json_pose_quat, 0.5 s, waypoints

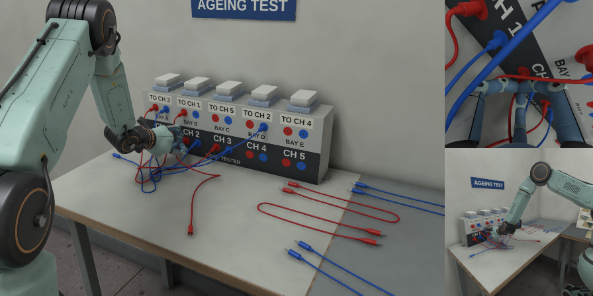R 602 303 52, 89 6 -46, 28 -86 43, 0, tips 0 -8 132, 5 3 131, -7 8 134. Base. Camera -153 -468 546, 71 56 -43, 61 -79 -3
{"arm": {"position": [0.602, 0.303, 0.052], "rotation": [0.115, 0.818, 0.242, 0.509], "gripper": 0.000, "thumb": [0.000, -0.008, 0.132], "index": [0.005, 0.003, 0.131], "middle": [-0.007, 0.008, 0.134]}, "base": [0.000, 0.000, 0.000]}

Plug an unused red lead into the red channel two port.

{"arm": {"position": [0.619, 0.308, 0.055], "rotation": [0.115, 0.763, 0.259, 0.582], "gripper": 0.008, "thumb": [0.000, 0.007, 0.120], "index": [-0.012, -0.007, 0.115], "middle": [0.013, -0.008, 0.112]}}
